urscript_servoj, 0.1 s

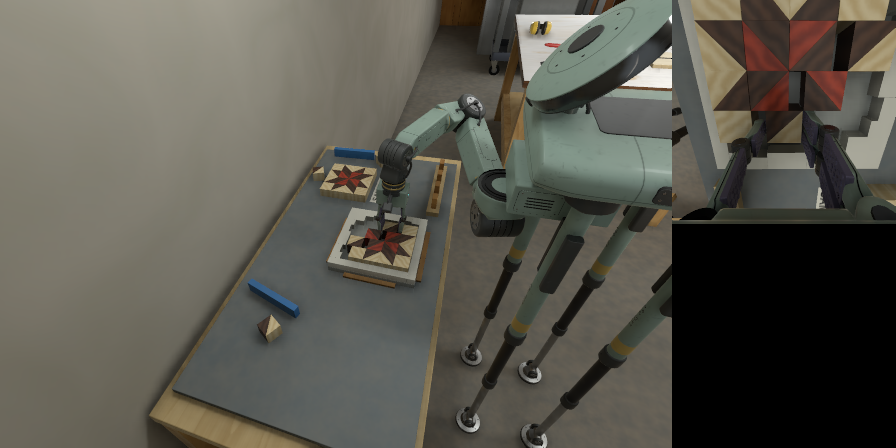R joints 74 108 -64 139 -59 92 -20, 502 9 916, 0 0 -100, 100 -1 0, 46. Torso joints 585. Base. Camera 370 783 1647, 27 -68 -68, -95 -31 -7
servoj([1.3002, 1.8868, -1.1170, 2.4266, -1.0289, 1.6073, -0.3541])
rq_move(157)
set_torso([0.585])
set_base([0.000, 0.000, 0.0000])

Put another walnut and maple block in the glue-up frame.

servoj([1.2986, 1.8920, -1.1040, 2.4169, -1.0163, 1.6152, -0.3561])
rq_move(136)
